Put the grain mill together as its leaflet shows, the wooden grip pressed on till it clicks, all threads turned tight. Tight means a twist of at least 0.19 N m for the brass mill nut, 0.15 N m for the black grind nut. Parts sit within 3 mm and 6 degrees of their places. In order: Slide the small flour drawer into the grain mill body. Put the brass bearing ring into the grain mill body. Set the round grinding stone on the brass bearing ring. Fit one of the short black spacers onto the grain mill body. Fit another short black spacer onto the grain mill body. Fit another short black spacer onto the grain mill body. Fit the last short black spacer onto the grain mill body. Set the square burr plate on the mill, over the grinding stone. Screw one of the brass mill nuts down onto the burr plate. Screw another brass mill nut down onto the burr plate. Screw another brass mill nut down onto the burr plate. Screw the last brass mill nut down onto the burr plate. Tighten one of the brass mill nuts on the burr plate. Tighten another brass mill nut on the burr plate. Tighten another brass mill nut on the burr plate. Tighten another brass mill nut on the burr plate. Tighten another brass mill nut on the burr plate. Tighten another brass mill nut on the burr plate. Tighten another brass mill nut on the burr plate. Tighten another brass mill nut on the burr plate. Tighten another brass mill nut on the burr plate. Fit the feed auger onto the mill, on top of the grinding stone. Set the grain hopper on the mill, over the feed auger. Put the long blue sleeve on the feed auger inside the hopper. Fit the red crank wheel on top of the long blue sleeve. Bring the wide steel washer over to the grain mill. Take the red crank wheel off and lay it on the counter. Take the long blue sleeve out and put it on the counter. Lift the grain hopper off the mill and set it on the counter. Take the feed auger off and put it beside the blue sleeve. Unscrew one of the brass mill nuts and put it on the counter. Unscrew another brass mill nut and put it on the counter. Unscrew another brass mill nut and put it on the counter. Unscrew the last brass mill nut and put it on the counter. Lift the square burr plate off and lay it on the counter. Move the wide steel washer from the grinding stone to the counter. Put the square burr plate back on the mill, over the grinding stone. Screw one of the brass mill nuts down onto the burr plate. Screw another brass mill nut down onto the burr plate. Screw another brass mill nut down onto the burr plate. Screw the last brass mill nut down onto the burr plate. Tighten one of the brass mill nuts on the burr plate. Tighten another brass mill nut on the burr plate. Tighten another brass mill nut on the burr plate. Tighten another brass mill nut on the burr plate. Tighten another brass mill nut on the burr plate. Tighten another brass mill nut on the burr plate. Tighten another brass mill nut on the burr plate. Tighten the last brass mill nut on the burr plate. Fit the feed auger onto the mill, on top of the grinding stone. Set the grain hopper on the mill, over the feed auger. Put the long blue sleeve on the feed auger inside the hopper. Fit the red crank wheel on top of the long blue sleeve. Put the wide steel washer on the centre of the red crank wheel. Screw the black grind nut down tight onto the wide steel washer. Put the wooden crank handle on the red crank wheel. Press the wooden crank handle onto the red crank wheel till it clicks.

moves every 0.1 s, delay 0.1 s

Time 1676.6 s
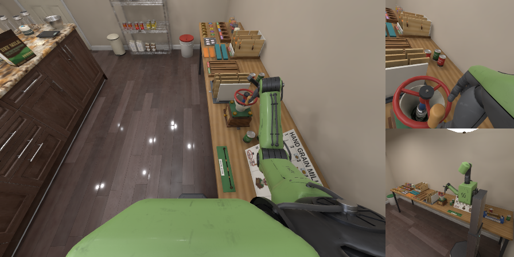C558 R588631382485597521575497566028t515516624i515574625m506543570r490541564e574614287 E500558

R500500500500500500500i500501500
hold
hold
hold
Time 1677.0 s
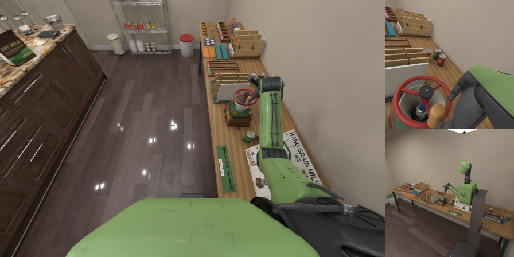C558 R588631382485597521575497566026t515518624i515575625m506544574r490540566e574614287 E500558

R495500501500498500500
R491501503500497500500
R489502503500496500500
R490502502500497500500
R493502501500498500500
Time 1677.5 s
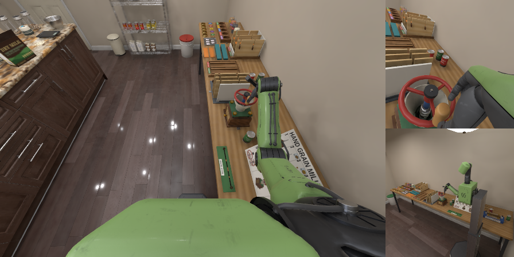C558 R584632383485597520572497569026t515518624i515575625m506544574r490540566e572614287 E500558

hold
hold
hold
Rt500505500i500496500
hold
